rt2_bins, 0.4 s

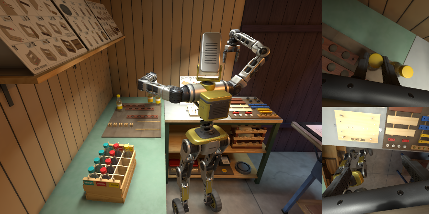R 302 -355 507, 0 0 -100, 0 -100 0, 110. L 672 244 189, 56 0 -83, 0 -100 0, 28. Base. Camera -939 631 826, 85 -26 -45, -30 -95 0

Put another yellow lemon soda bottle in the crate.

0 128 128 128 128 128 128 0 120 135 200 128 127 132 255 128 128 128
